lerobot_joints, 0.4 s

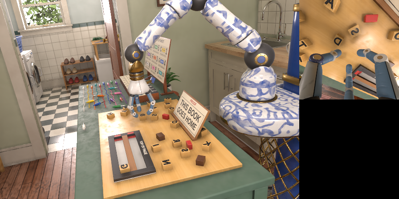R joints 26 39 23 95 -21 51 -89, 525 -89 73, 0 -3 -100, -9 100 -3, 46, tips 0 -31 147, 27 16 147, -26 15 146. Torso joints 528. Base. Camera 645 862 480, -16 -92 -35, -97 21 -11
{"j1.pos": 26.2, "j2.pos": 38.7, "j3.pos": 23.2, "j4.pos": 95.2, "j5.pos": -20.9, "j6.pos": 51.2, "j7.pos": -89.3, "grip.pos": 32, "thumb_x.pos": 0.0, "thumb_y.pos": -30.9, "thumb_z.pos": 146.8, "index_x.pos": 27.0, "index_y.pos": 15.7, "index_z.pos": 146.5, "middle_x.pos": -26.5, "middle_y.pos": 15.1, "middle_z.pos": 146.5, "t1.pos": 528.4, "forward.pos": 0.0, "left.pos": 0.0, "turn_left.pos": 0.0}

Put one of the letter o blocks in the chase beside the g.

{"j1.pos": 40.0, "j2.pos": 37.2, "j3.pos": 22.2, "j4.pos": 97.2, "j5.pos": -21.1, "j6.pos": 49.9, "j7.pos": -104.7, "grip.pos": 32, "thumb_x.pos": 0.0, "thumb_y.pos": -31.0, "thumb_z.pos": 146.8, "index_x.pos": 27.1, "index_y.pos": 15.7, "index_z.pos": 146.5, "middle_x.pos": -26.5, "middle_y.pos": 15.3, "middle_z.pos": 146.4, "t1.pos": 528.4, "forward.pos": -0.1, "left.pos": -0.1, "turn_left.pos": 0.0}
